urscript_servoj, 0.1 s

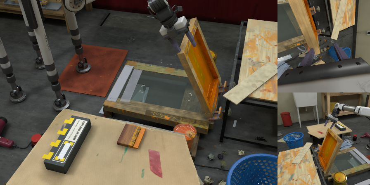R joints -34 102 84 106 -73 -81 19, 807 -170 505, 54 -3 -84, 84 -6 54, 65. Torso joints 109. Base. Camera 958 -1358 1359, -22 70 -68, 97 25 -5
servoj([-0.6003, 1.7881, 1.4667, 1.8556, -1.2749, -1.4162, 0.3339])
rq_move(104)
set_torso([0.109])
set_base([0.000, 0.000, 0.0000])

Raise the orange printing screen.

servoj([-0.5141, 1.7854, 1.4886, 1.6282, -1.2815, -1.3696, 0.4652])
rq_move(93)
set_base([0.000, 0.000, -0.0002])
